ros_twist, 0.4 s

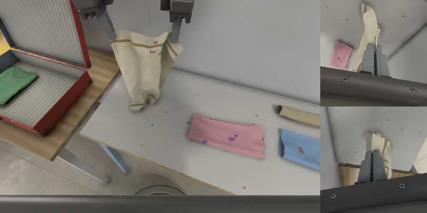R 537 -41 319, 6 5 -100, -100 1 -6, 2. L 546 139 323, 3 -20 -98, 100 -2 3, 2. Base. Head 0 55. Camera 122 0 567, 57 0 -82, 0 -100 0

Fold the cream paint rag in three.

right_twist: {linear: {x: -0.012, y: -0.051, z: 0.110}, angular: {x: 0.04, y: -0.03, z: -0.56}}
right_gripper: {position: 0.003}
left_twist: {linear: {x: 0.081, y: -0.051, z: 0.103}, angular: {x: 0.15, y: -0.08, z: -0.54}}
left_gripper: {position: 0.003}
cmd_vel: {linear: {x: 0.000, y: 0.000}, angular: {z: 0.000}}
head: {pan: 0.00, tilt: 0.00}
